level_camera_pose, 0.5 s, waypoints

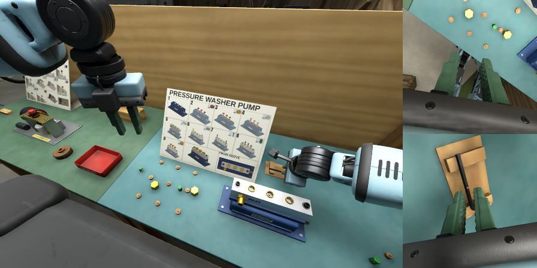R 322 494 328, 17 86 48, 30 -51 81, 13. L -168 231 268, 0 100 0, 100 0 9, 28. Base. Camera 546, 0 68 73, 100 0 0
R581623332517586548530449581013 L458558317500600500600500509028 B500500500

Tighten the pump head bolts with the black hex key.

R582631335517586548530449581013
